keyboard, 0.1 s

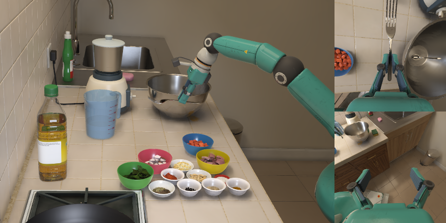R 768 388 1756, -77 52 37, 44 3 90, 96. L 101 567 1533, -37 92 9, -14 -16 98, 8. Camera 696, 3 38 93, 100 -8 0

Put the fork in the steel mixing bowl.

L> d5 r12 w12 i3 q1 x8
